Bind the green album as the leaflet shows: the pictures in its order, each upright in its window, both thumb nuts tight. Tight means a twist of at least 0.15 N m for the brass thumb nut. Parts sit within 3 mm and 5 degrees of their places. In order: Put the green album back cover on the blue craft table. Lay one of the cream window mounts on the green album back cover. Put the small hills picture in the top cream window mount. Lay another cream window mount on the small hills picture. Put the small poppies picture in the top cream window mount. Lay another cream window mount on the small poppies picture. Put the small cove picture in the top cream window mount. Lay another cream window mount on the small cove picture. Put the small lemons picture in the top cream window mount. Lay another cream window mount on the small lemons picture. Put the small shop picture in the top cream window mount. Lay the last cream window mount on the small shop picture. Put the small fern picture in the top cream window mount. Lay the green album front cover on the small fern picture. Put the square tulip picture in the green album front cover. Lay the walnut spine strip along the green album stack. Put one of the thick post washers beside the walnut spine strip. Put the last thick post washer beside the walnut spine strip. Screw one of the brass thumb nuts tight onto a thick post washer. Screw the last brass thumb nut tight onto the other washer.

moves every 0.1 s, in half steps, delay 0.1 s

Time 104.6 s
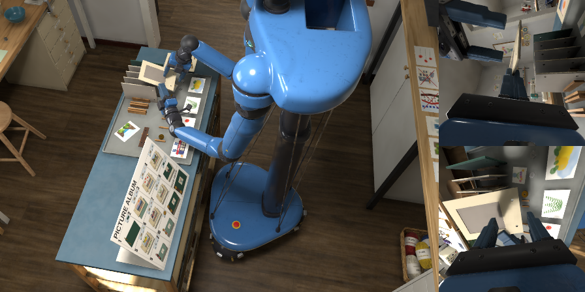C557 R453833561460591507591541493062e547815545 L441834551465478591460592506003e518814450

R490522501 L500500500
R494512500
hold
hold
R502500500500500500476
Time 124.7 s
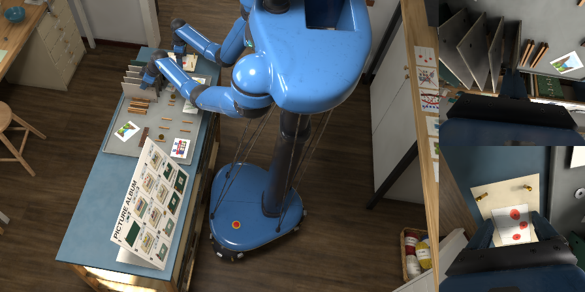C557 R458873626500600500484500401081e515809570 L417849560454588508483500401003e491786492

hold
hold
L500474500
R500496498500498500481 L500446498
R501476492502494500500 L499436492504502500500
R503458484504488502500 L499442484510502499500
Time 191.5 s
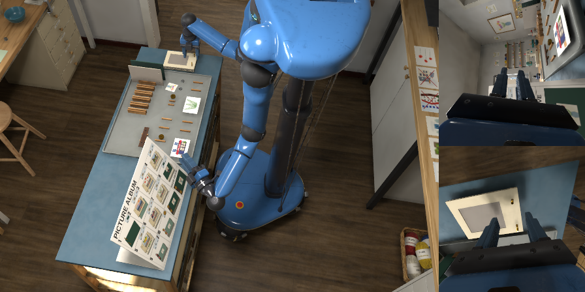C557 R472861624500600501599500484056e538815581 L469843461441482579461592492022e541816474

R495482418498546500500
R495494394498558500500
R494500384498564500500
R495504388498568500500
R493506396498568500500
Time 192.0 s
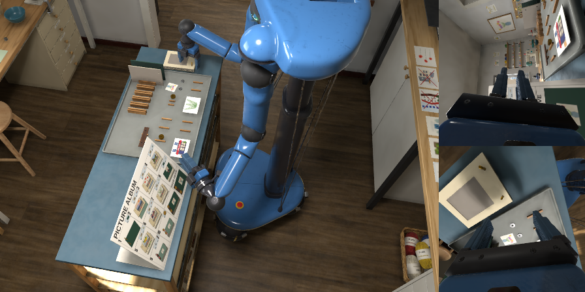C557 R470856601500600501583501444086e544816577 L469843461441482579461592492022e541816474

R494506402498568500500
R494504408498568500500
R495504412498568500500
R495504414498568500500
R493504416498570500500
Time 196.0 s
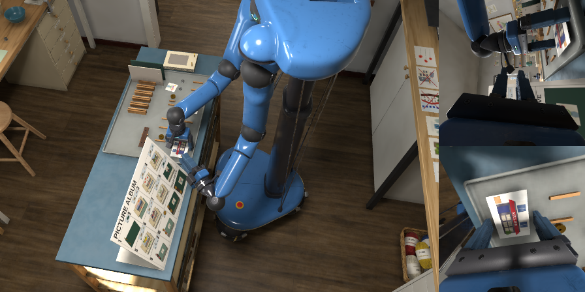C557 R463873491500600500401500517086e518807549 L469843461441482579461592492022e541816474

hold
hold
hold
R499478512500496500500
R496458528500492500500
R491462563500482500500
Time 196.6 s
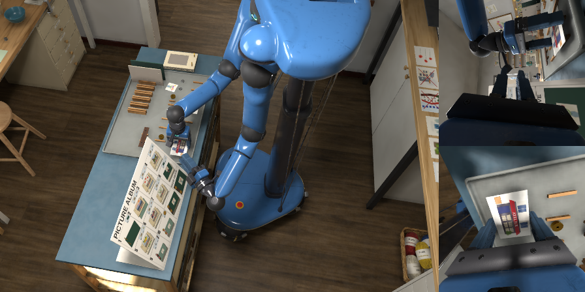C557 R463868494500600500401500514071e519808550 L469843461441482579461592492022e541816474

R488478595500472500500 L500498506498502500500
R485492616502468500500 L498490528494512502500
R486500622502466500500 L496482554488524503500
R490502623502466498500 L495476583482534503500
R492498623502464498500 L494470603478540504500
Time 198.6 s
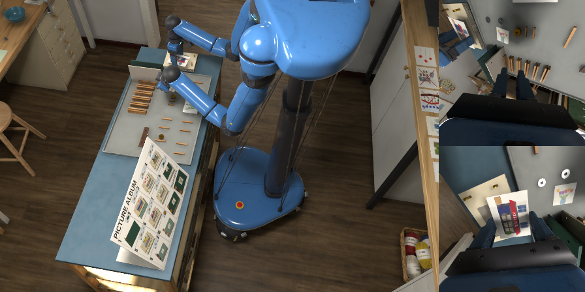C557 R453861622500600500476500403071e524813587 L440838560469585543463531412022e517812486

R491536541500482500500 L458492598467478511500
R495524516502492502500 L458496594469476513500
L457500588473476512500
L463508567481482510500
R500500500500500500500 L473518542489490507500
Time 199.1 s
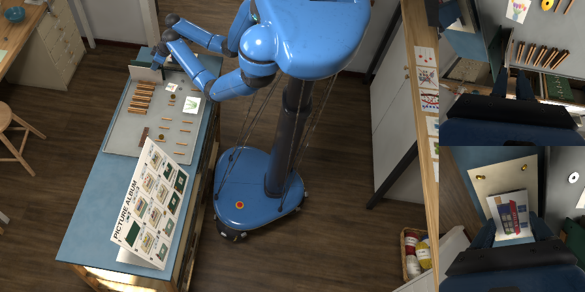C557 R452867627500600500485500401071e522812589 L428838585455589511481503402022e503795515

L485516517494494502500
L494506502
hold
hold
hold
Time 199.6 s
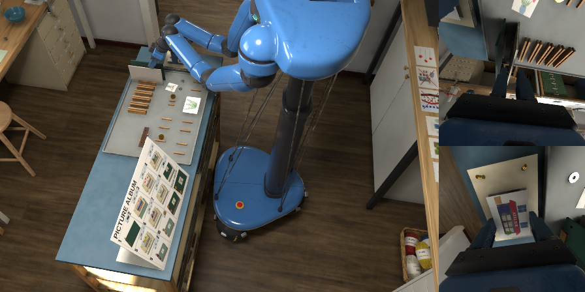C557 R452867627500600500485500401071e522812589 L426839587454588507484500401022e501791519

hold
hold
hold
hold
R502506500
R502512500
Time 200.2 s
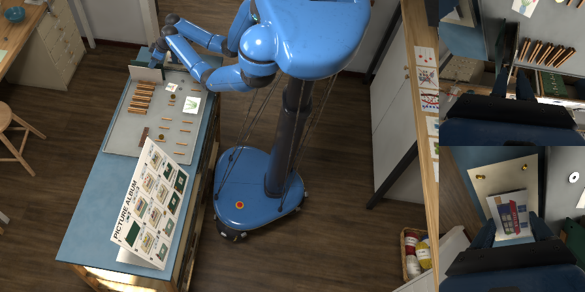C557 R452867627500600500485500401071e522812589 L426840587454588508484500401022e501791519

R502512500500500498500 L500500500
R500510500
hold
hold
hold
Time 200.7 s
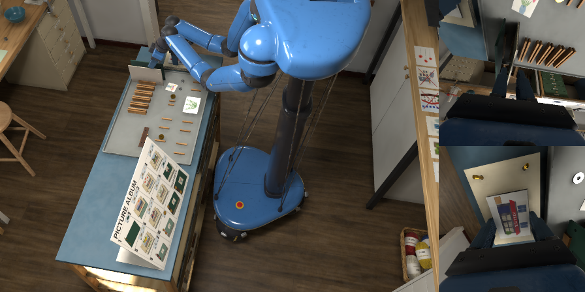C557 R452870628501600500485500401071e522812589 L426840587454588508483500401022e501791519

hold
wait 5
R502498498
hold
hold
R500502500
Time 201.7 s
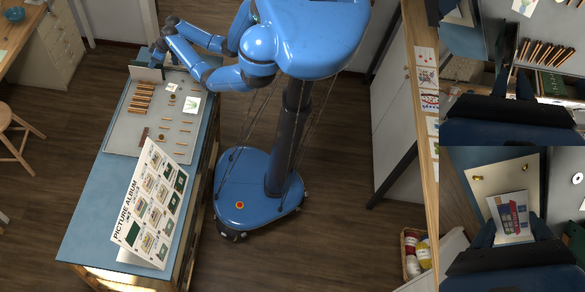C557 R452869627501600500485500401071e522812589 L426840587454588508483500401022e501791519

hold
hold
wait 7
R500498500500500500510
hold
hold
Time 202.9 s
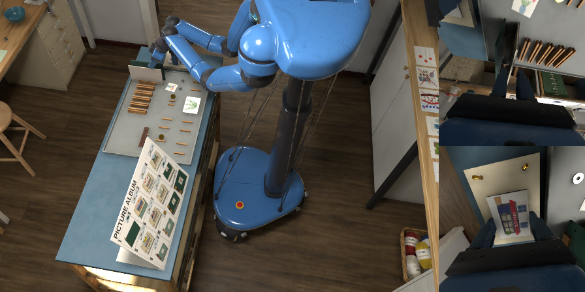C557 R452869627501600500485500401071e522812589 L426840587454588508483500401022e501791519

hold
hold
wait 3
L496510500
L486530501
L480542504500502500500
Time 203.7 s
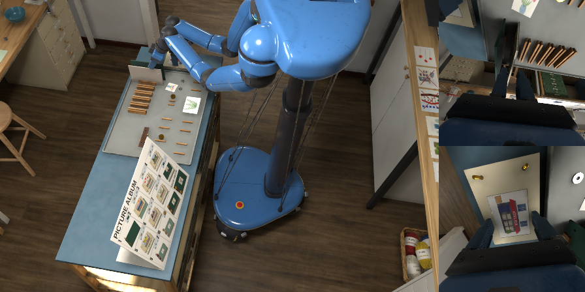C557 R452869627501600500485500401081e522812589 L425843587454588508483500401022e500790519

L478544504
L484530503
L494512500
R502500498
hold
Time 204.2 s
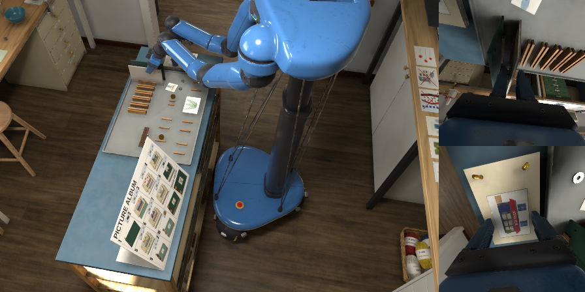C557 R452870627501600500485500401081e522812589 L421850588454588508483500402022e497787521

L502500500500500500478
hold
hold
L500498500
hold
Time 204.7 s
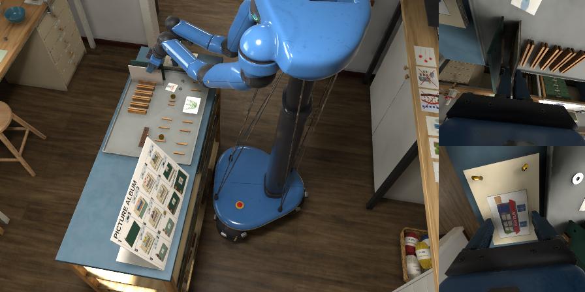C557 R452870627501600500485500401081e522812589 L421850588454588508483500402004e497787521

hold
hold
hold
L500474500
R500496500500500500481 L500448498
R502478500502494502500 L500440494502502500500
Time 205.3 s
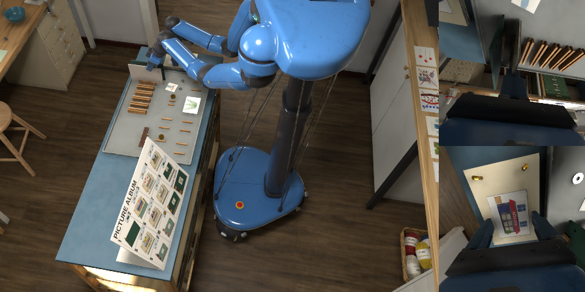C557 R452870627501600500485500401081e522812589 L421846588454588508483500402003e498788521

R502462496504486502500 L499448488508504499500
R503466490506472503500 L500468472524508496500
R505478486511458507500 L503488458540516493500
R506484479515448509500 L504504446549520490500
R510482471517442509500 L503512440555522489500
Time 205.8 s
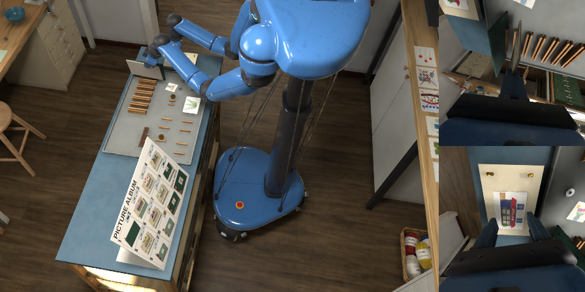C557 R453862624494600507516508402062e528814585 L422837580461585536473527408003e502801504

R515470463515440511500 L507514435559520491500
R518456454515442511500 L509510433560516493500
R522446448515442513500 L513506443560510497500
R523442442515442513500 L520502456560506501500
R521442434515442511500 L526496474562504503500
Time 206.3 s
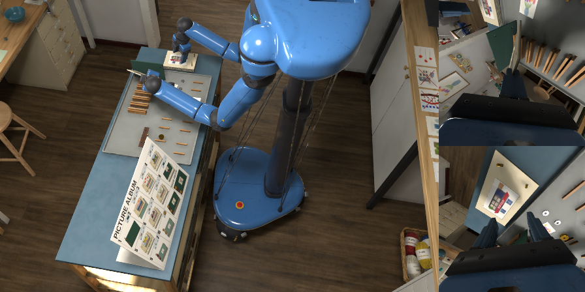C557 R458850611477596514564526428062e544816577 L425839564472552581464572441003e513811481

R516444428513442511500 L531494487562504503500
R510450421511442509500 L536496499560502503500
R503456415509442507500 L541496509558500503500
R495464416506446505500 L548498520554496504500
R492472422506450505500 L555502532547490504500
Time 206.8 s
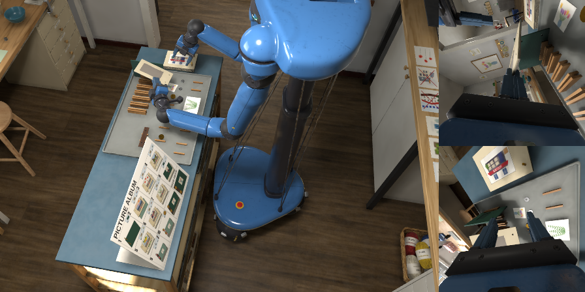C557 R461837592463593509587538470062e554815575 L434838563472505596461591484003e520814476

R489492441504462504500 L553506532534486503500
R487512463502478502500 L542506529524488502500
R489516483500490500500 L528506520512492501500
R494508495
L500498502502500500500
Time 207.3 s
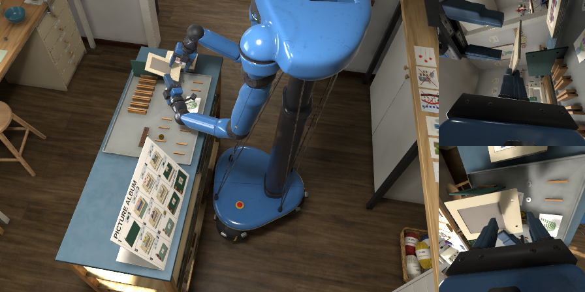C557 R458837580460591503591540493062e555815576 L445839570463482591459591502003e526815477

hold
hold
hold
hold
R494514500500498502500
R486528503
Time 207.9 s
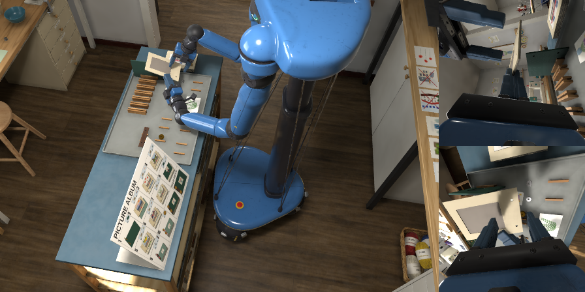C557 R458837580459591503591541493062e555815576 L445839570463481591459591502003e526815477

R486530503500500502500
R488524501
R494512500
hold
R500500500500500500476
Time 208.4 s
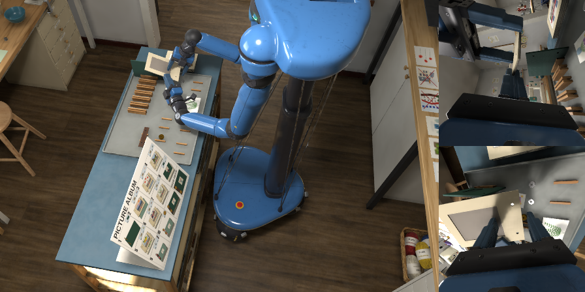C557 R455843581459591502591542494062e555815576 L445839570463481591459591502003e526815477

hold
hold
hold
L500498498
hold
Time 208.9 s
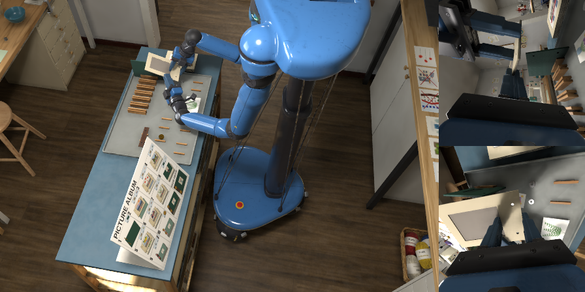C557 R455843581458591502591542494043e555815576 L445839570463482591459591502003e526815477

hold
hold
L502498500500500500519
hold
hold
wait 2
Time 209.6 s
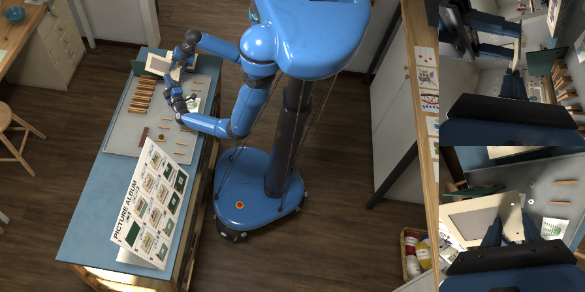C557 R455843581459591502591542494043e555815576 L445839570463482591459591502008e526815477

hold
hold
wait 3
L508504479
L518510454
L526514430
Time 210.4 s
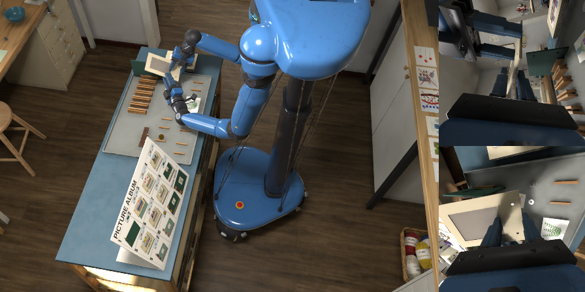C557 R455844581459591502591541494043e555815576 L446840567463482591459591502022e529815474

R502498504 L527514417
R506500522500502500500 L510512421494498500500
R510502547500504498500 L480506429488494499500
R514504575498506494500 L450500432476490496500
R520504597497506490500 L428500428465484495500
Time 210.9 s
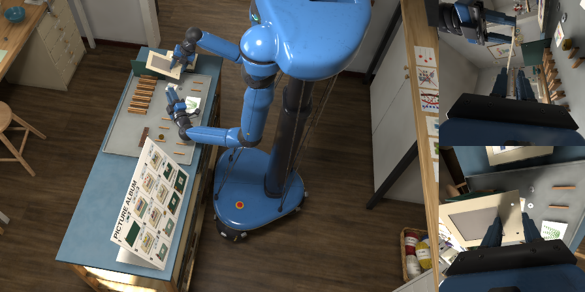C557 R456844588460591503591540492043e554815574 L447843546461489591460592494022e539816468

R524504602499504484500 L419500422463482495500
R526506596500502478500 L425500422465484495500
R519518581500506476500 L441498439476488496500
R514530569500512474500 L458498457484490497500
R518540567499508466500 L480500480
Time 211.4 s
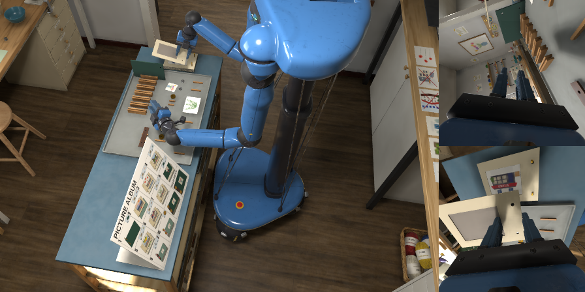C557 R462847613476597502596524486043e542816578 L429843528449516585467587463022e536816469

R522546566497500462500 L494498495
R518546547496498472500
R510540521499500486500
R504524506502500496500
hold
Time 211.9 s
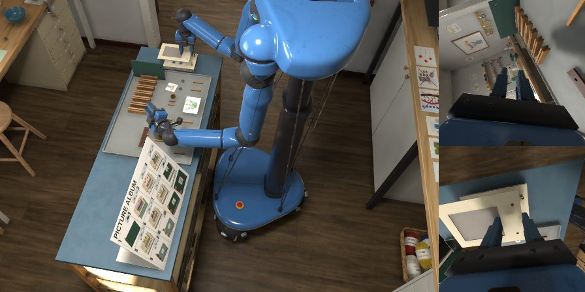C557 R466859625500600499599500484043e533815584 L427843526448518583468586461022e536816469

hold
hold
hold
hold
hold
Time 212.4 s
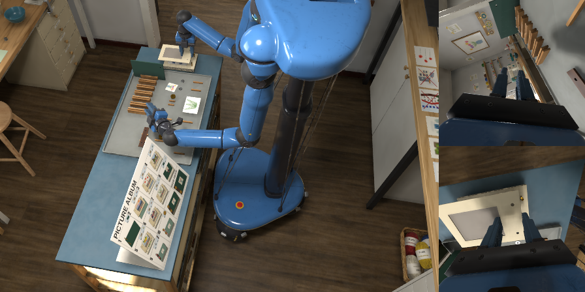C557 R466859625500600500599500485043e533815583 L427843526448518583468586461022e536816469

hold
hold
R512502499
R522506498
R526508498
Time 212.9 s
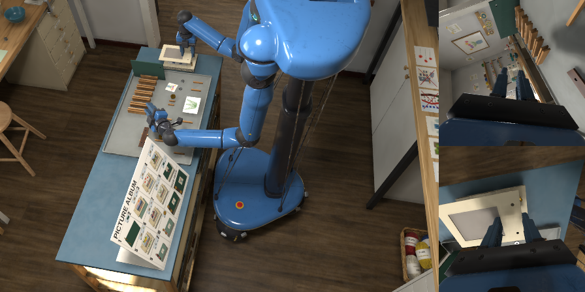C557 R468860625500600500599500485043e534815583 L427843526448518583468586461022e536816469

R522508498
R512510499
R504512500
R502512500
R500510500
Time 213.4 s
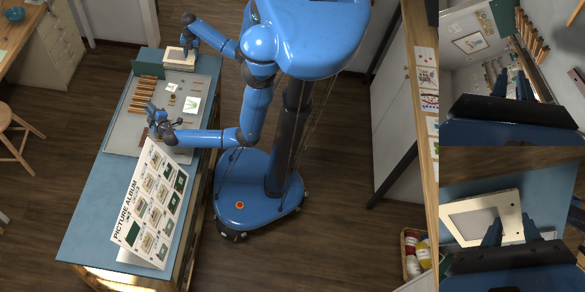C557 R472863625500600500599500485043e538815581 L427843526448518583468586461022e536816469

R500506500
hold
hold
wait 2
R500502498
R500506498500498500500
